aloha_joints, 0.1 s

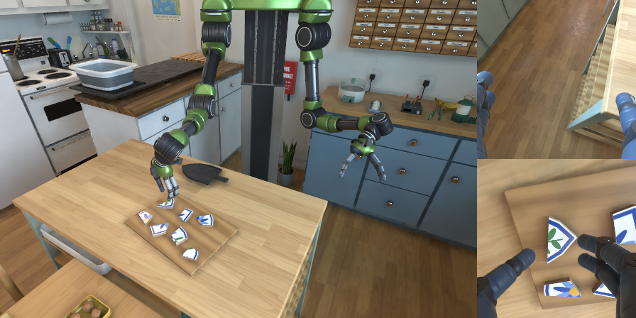R joints 4 42 52 -37 -112 -68, 665 -319 934, 1 0 -100, 57 82 1, 45, tips 0 -32 145, 12 31 147, -12 31 147. L joints 44 5 105 61 -106 41, 534 425 990, 76 -4 -65, -9 -99 -5, 126, tips 0 75 145, 12 -74 147, -12 -74 147. Torso joints 682. Base. Camera 1429 71 1591, -84 -12 -53, -14 99 0
[0.773, 0.091, 1.839, 1.070, -1.851, 0.724, 1.00, 0.000, 0.075, 0.145, 0.012, -0.074, 0.147, -0.012, -0.074, 0.147, 0.065, 0.731, 0.915, -0.638, -1.958, -1.184, 0.36, 0.000, -0.032, 0.145, 0.012, 0.031, 0.147, -0.012, 0.031, 0.147, 0.682, 0.000, 0.000, 0.000]

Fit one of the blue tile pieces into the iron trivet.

[0.766, 0.097, 1.829, 1.066, -1.845, 0.724, 1.00, 0.000, 0.075, 0.145, 0.012, -0.074, 0.147, -0.012, -0.074, 0.147, 0.064, 0.745, 0.885, -0.634, -1.946, -1.175, 0.36, 0.000, -0.032, 0.145, 0.012, 0.031, 0.147, -0.012, 0.031, 0.147, 0.682, 0.000, 0.000, 0.000]
